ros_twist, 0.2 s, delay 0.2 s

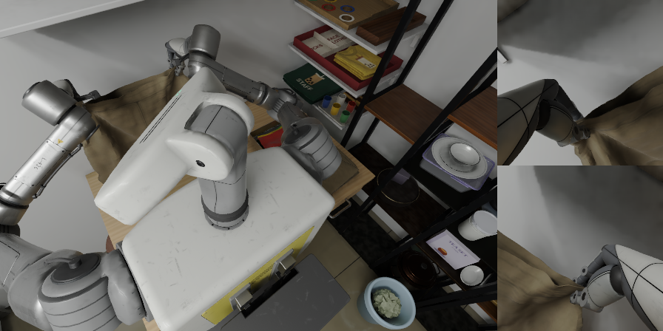R 677 -193 521, 28 11 -95, 96 5 29, 0, tips 17 40 135, 28 51 135, 8 54 137, -11 51 131. L 673 125 521, 29 -10 -95, -96 2 -29, 0, tips 17 -39 135, 19 -55 135, 8 -52 136, -12 -51 132. Base. Camera -97 79 1087, 44 -34 -83, -60 -80 2

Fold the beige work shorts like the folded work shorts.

right_twist: {linear: {x: 0.054, y: 0.020, z: -0.007}, angular: {x: -0.01, y: 0.01, z: 0.11}}
right_gripper: {position: 0.000}
right_thumb: {thumb_x: 0.000, thumb_y: 0.000, thumb_z: 0.000}
right_index: {index_x: 0.000, index_y: 0.000, index_z: 0.000}
right_middle: {middle_x: 0.000, middle_y: 0.000, middle_z: 0.000}
right_ring: {ring_x: 0.000, ring_y: 0.000, ring_z: 0.000}
left_twist: {linear: {x: 0.049, y: 0.020, z: -0.006}, angular: {x: 0.01, y: 0.03, z: -0.08}}
left_gripper: {position: 0.000}
left_thumb: {thumb_x: 0.000, thumb_y: 0.000, thumb_z: 0.000}
left_index: {index_x: 0.000, index_y: 0.000, index_z: 0.000}
left_middle: {middle_x: 0.000, middle_y: 0.000, middle_z: 0.000}
left_ring: {ring_x: 0.000, ring_y: 0.000, ring_z: 0.000}
cmd_vel: {linear: {x: 0.000, y: 0.000}, angular: {z: 0.00}}
